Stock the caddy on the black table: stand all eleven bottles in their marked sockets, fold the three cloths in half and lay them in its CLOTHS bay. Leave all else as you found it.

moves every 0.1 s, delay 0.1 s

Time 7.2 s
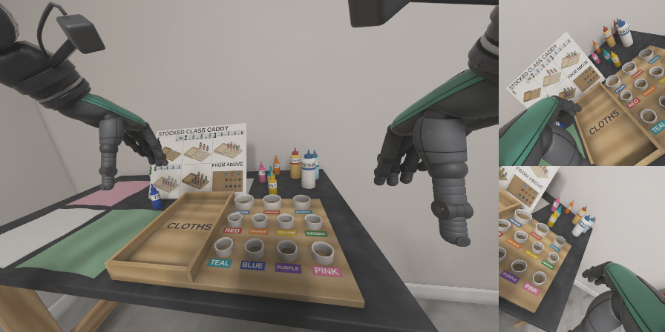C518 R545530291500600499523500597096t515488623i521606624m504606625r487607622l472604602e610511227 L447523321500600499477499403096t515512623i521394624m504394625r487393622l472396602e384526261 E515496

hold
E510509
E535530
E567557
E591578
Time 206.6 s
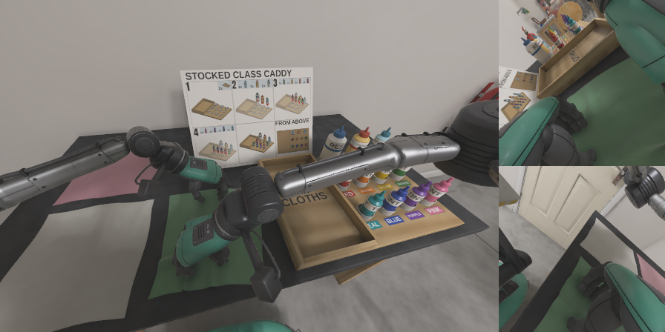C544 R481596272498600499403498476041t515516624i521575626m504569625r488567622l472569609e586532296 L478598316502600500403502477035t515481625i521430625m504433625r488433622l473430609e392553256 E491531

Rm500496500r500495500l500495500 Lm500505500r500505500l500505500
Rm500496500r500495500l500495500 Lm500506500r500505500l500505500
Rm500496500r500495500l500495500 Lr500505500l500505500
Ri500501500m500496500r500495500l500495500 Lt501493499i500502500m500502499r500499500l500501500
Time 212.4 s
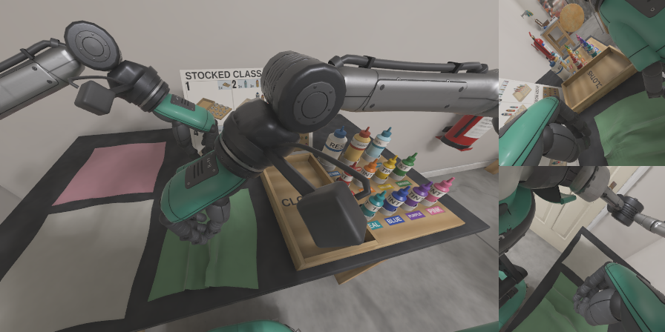C544 R486561273499600499403499476000t514543623i521551625m504550625r487551622l472552609e593518290 L477562316500600499403500476000t514460624i521448626m504450625r488449622l473447609e394539261 E491531

R498508499t501494500i501509501m500510501r500511501l499509501 L501508500t501511500i500488500m500490500r500487500l500490500
R496514499t500480501i500517501m500520501r500516500l500518501 L501514500t501515500i500484499m500487499r500484500l499484500
R495520499t501479502i500520500m500522501r500517500l501519500 L501520500t500516501i500483500m500487500r500483500l499482500
R494525499t500483501i499515499l501513499 L501526500t500511500m500488500l500488500
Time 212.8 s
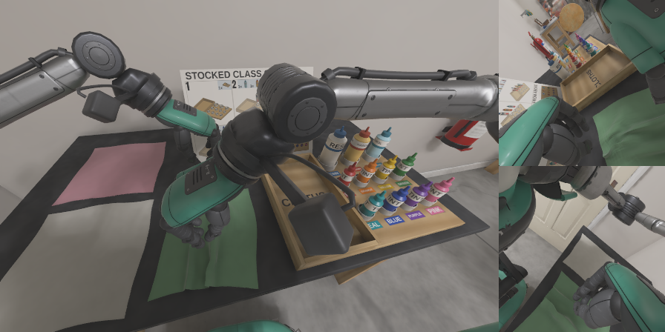C544 R485565273500600499403499476008t515536624i521558628m504560625r487561622l471562610e592519290 L478565316500600499403500476016t515470624i521437626m504440625r488437622l472437609e393540260 E491531

R493529499i500509498r500508500l501507499 L502529500501500499500m500490500l501492500
R492530498e491507506 L502531500
R492531498e490507506 L502532500
R493530499e491510506 L502530500
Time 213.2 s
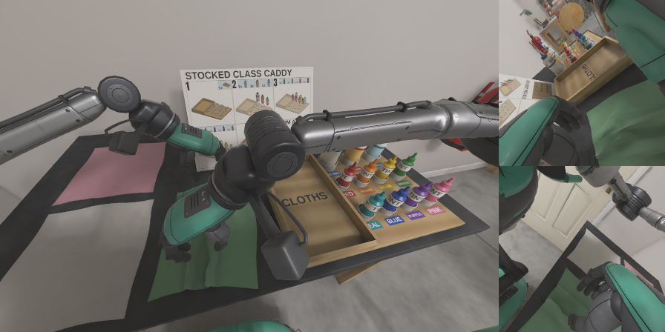C544 R482577272500600499403499476039t515520625i521574625m504574626r487574622l473576609e589524293 L478578316501600500403501476039t515480624i521426626m504426625r488425621l473424609e393546258 E491531

R494528499e491512506 L502528500500501499500
R495524499e493510505 L501524500
R498520499e497509503 L501521499
R500516500e499507501 L500516499
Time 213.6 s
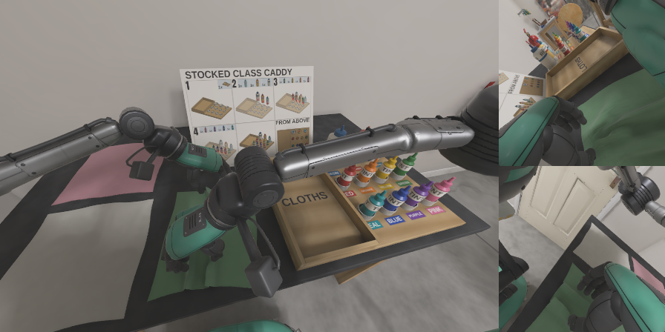C544 R479588271499600498403499476040t515519625i521574625m504574626r487574622l473576609e585527295 L479589315502600500403502477040t515480624i521426626m504425625r488425621l473423609e393551257 E491531

R500513500e499506501 L500514500
R500511500e499504501 L500510500
R500508500 L500508500
R500505500 L500505500
